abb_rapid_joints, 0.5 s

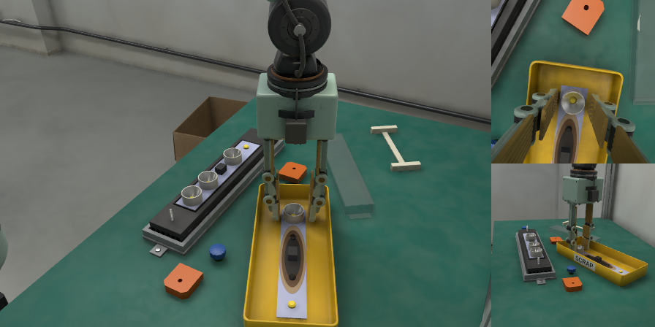R joints 64 48 110 0 22 -88, 345 -656 36, 0 0 -100, 40 -91 0, 51. Torso joints 166. Camera -242 -914 578, 70 42 -57, 49 -87 -4
MoveAbsJ [64.4,48.1,110.3,0.0,21.8,-88.3], vmax, fine, tool0;
g_MoveTo 51.1;
Set_torso [166.3];

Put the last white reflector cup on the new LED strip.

MoveAbsJ [64.4,48.1,110.2,0.0,21.8,-88.3], vmax, fine, tool0;
g_MoveTo 30.1;
